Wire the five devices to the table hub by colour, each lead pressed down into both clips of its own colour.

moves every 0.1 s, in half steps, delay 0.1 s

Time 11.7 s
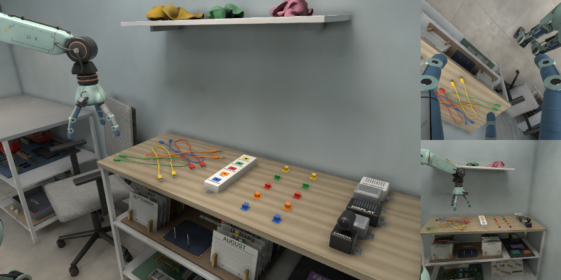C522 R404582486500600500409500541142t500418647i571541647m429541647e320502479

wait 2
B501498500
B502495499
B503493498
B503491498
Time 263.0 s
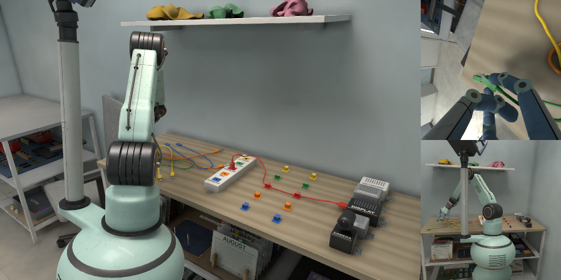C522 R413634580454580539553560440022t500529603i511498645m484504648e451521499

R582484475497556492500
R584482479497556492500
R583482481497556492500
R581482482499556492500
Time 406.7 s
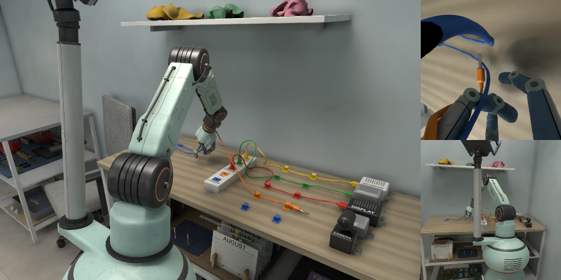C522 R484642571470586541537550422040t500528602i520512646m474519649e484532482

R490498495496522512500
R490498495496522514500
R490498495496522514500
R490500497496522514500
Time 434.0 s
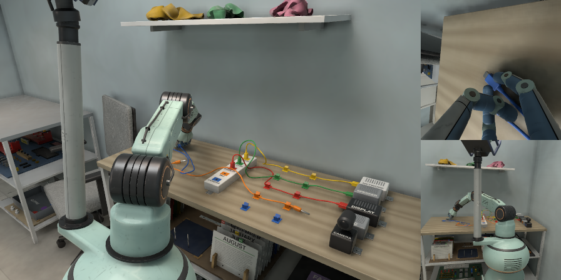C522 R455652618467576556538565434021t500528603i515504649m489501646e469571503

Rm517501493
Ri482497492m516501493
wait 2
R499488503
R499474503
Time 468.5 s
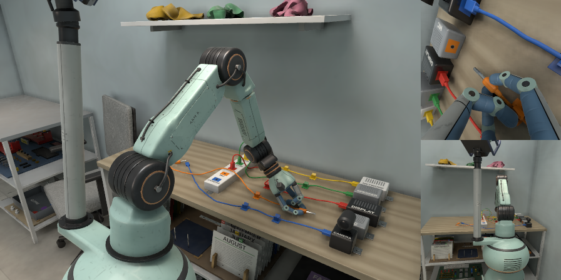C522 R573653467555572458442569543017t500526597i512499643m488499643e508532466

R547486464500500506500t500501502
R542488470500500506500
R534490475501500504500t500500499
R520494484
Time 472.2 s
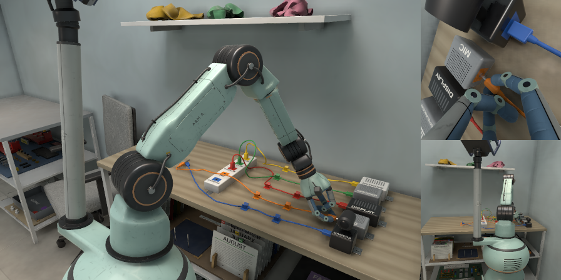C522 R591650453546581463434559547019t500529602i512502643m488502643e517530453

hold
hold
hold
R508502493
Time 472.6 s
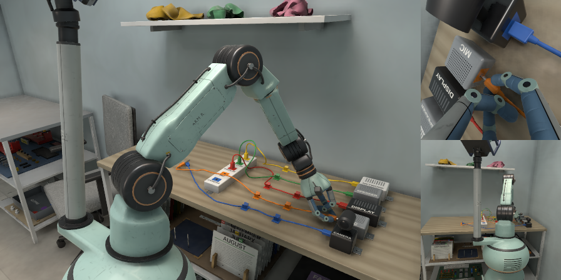C522 R592650453546581463434559547019t500529602i512502643m488502643e517530453

R511502490
R513502489
R513502489
R514502486
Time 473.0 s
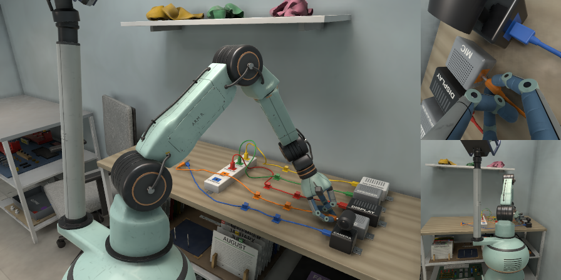C522 R592649453546581463434559547020t500529602i512504643m488504643e517530453

R516502486
hold
hold
hold
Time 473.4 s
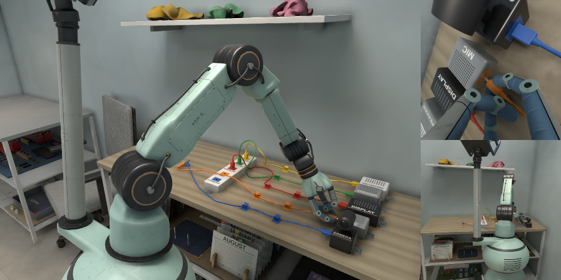C522 R592649452546581463434559547021t500529602i512505643m488506644e517530452

hold
R508506493
R503508497
R497510499
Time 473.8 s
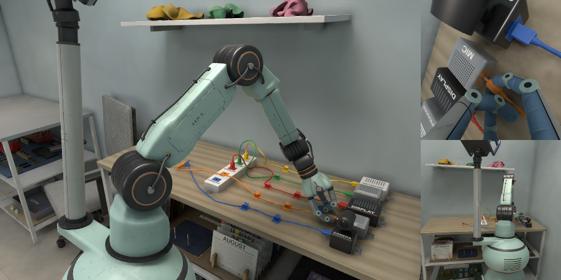C522 R592649453546581463434559547020t500529602i512504643m488505643e517530452

R496510501
R498508501
hold
hold
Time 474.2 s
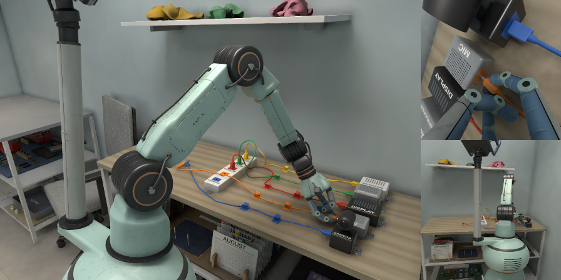C522 R591650453546581463434559547019t500529602i512500642m488500643e517530453

Ri497502497m504502497
Ri510506498m490506498
hold
R499502498i510507498m490507498
Rt500500499i506506502m493506502
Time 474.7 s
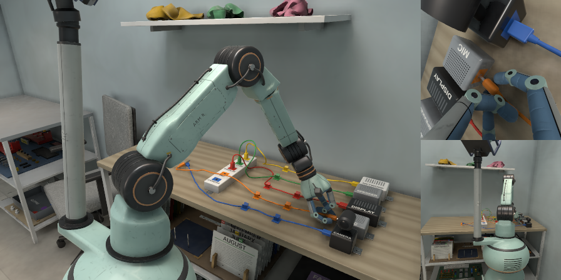C522 R592651453546581463434559547030t500529602i520504640m481505640e517531453

Ri500505505m500504505
Rt500499500i495502504m505502504
Rt500500501i495501504m505501504
hold
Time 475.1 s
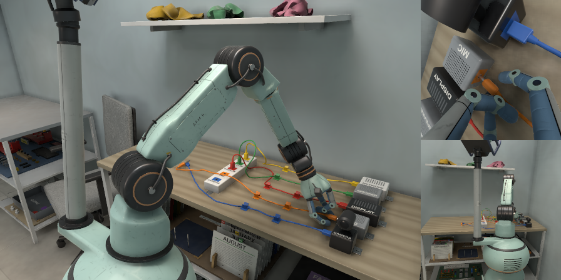C522 R592651453546581463434559547033t500528602i520510644m480510645e517530453

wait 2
Rm501500500
R498500501
R491494505499500496500
R484488510499502492500
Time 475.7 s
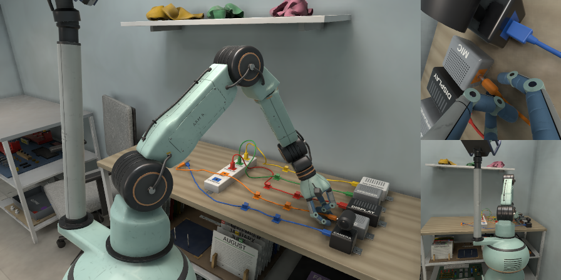C522 R591651453547580463434559546031t500529602i518510646m482511646e517530453

R485486512499502490500
R486490509497502492500
R491494505499500496500
hold
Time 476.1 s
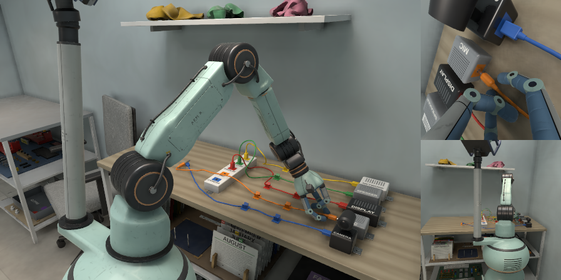C522 R588648455551577461439564546031t500529603i518510646m482511646e514529455

hold
hold
Ri487493498m513492498
hold
Ri488493498m512493498
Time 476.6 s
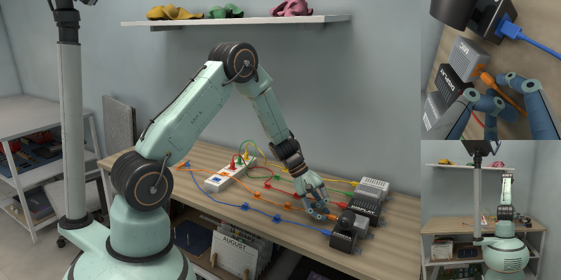C522 R588648455551577462439564546023t500529602i513507646m487507646e514528455

Ri492496498m514492495
Ri487494495m516491493
Ri483492492m516492493
Ri481492490
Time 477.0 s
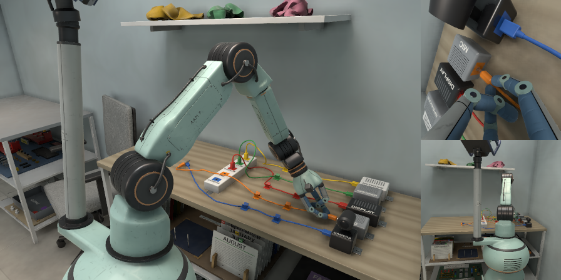C522 R588648456551577462438564546017t500529603i509504647m490504648e514528455

Ri478492487
Rt500500499i477492484
Ri477493485
hold
hold
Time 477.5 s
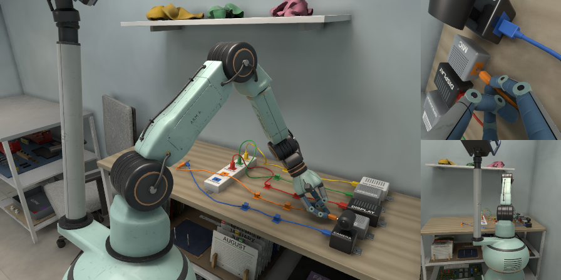C522 R587648456551577462438564546016t500529602i506503646m489504649e514528455

hold
R507502495
R510502492
R513500489
R515500488
R518500485
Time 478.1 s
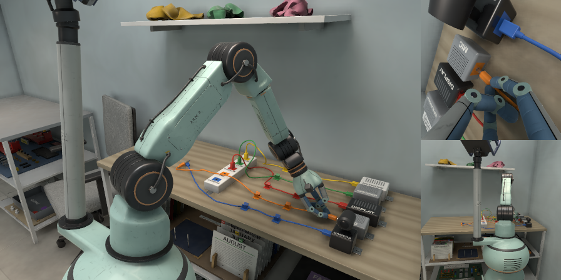C522 R587648455551577462438564546016t500528602i506504646m488505649e514528455

R522500484i497495495
R524500483i496491493
R523502481i494487492
R522502477t500500501i488480488
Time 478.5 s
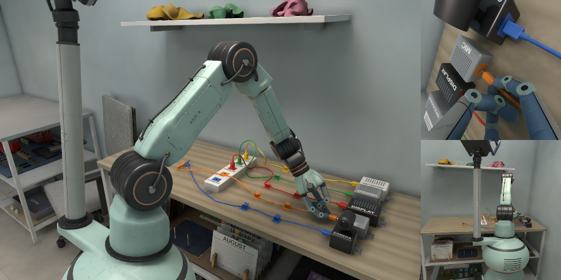C522 R589647455551578463438563546021t500529601i509509647m491510649e514528454

R521502480497502499500i487482488
R517500481i487482488
R519500481
R517500481
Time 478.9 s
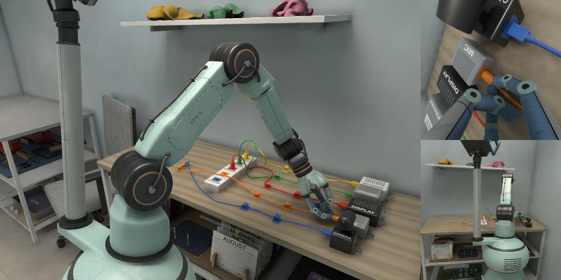C522 R590647454550578462438563547019t500529602i510506646m491508648e515529454

R514500485
R511502488
R507502489
R504502492
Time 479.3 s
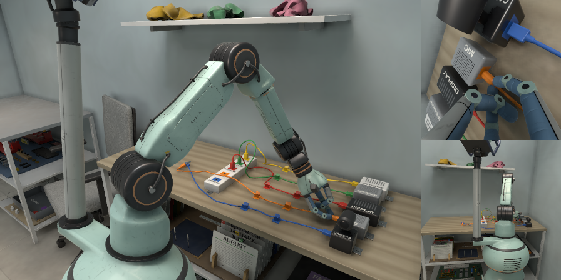C522 R590647454550578462438563547019t500529603i510506646m491508648e515528454

hold
hold
hold
Ri507503499m492505500
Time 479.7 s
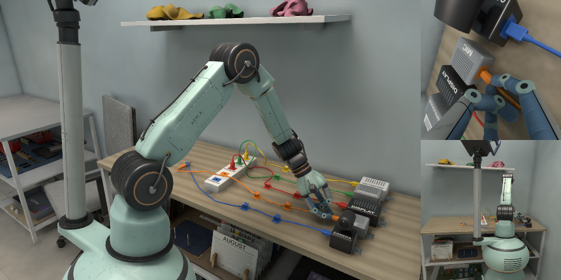C522 R590648454551577462438563547017t500529602i509503645m491505648e515529454

Ri510506499m489506500
Ri510506499m489506499
Ri512507500m487505500
Ri504503501m496501500
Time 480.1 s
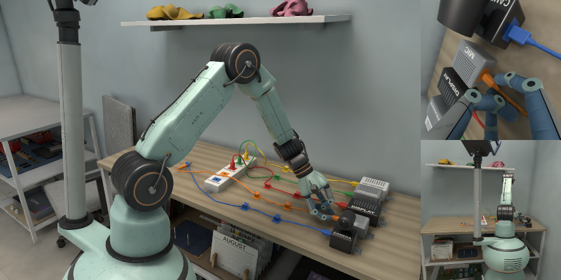C522 R591647453551577461439564547029t500529603i517507644m482511648e515529454

Rt500500499i500501502m502499500
Ri497500502
Ri497500502m504498499
Rt500500501
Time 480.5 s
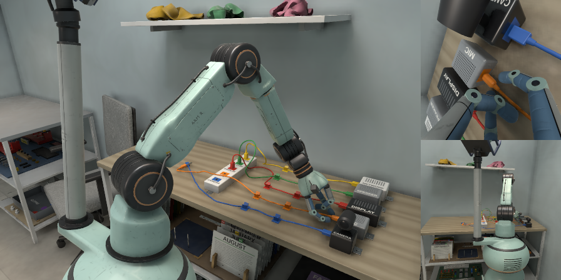C522 R591647453551577461439564546034t500529602i521510645m480512648e515529454

hold
Ri499500500
hold
R500496500
R500472500
R498446501502502499500
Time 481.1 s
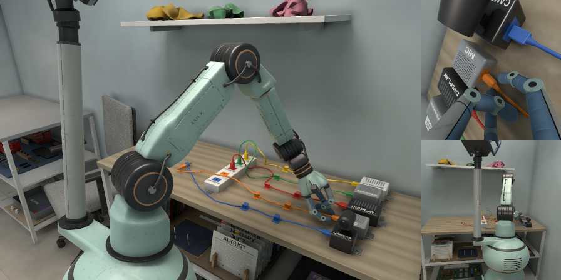C522 R591647453551577461439564546032t500529603i519510647m482511647e515529454

R484430510511508496500
R469432521521516495500
R452446532537528496500
R442464540549538495500
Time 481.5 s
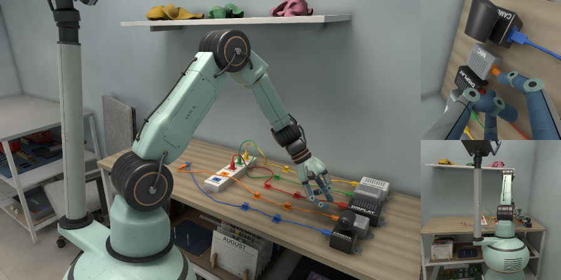C522 R587634455551579465443561555032t500529603i519510647m482510647e507519450

R438472541551542495500
R440476540550544497500
R442478540551546499500
R443478537551546501500
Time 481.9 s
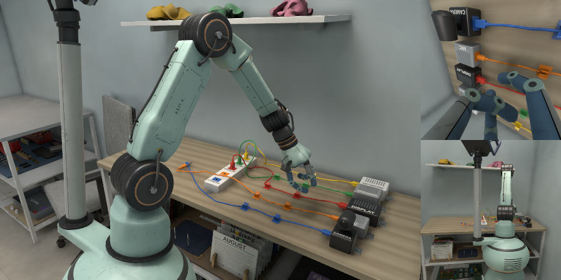C522 R574627464546587481468536587032t500529603i519510647m482510647e496510445

R445478536552546503500
R447480536550548504500
R447482536549550506500
R447482536547548507500
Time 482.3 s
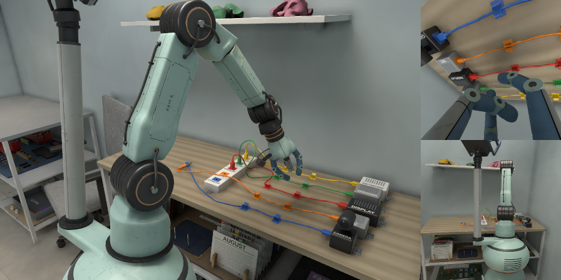C522 R562622473542591500502500600031t500529603i519510646m482510647e486504439

R449484535548548509500
R449486535546548511500
R447488536545548514500
R447490536545548514500
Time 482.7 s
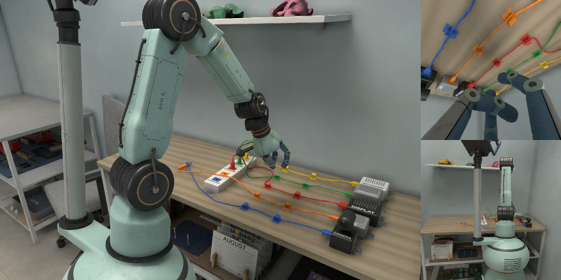C522 R550619481539590517539467586032t500529603i519510647m482510647e478500434

R447490536544550516500
R445492536543550519500
R445494536542548521500
R444496539542548521500
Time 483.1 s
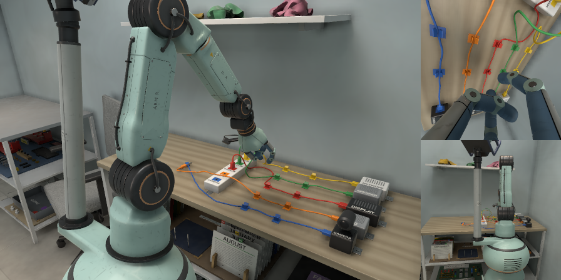C522 R539616489538587532571450550031t500529603i519510646m482510647e472498430

R442496540540548524500
R441496542538548525500
R439498543539548526500
R437498544538548529500
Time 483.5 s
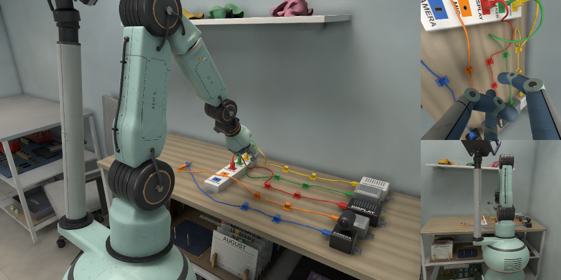C522 R527615497537582543590456505032t500529603i519510647m482510647e469497428

R437498544537548532500
R438498545537548532500
R436500546535548532500
R437500544533546533500
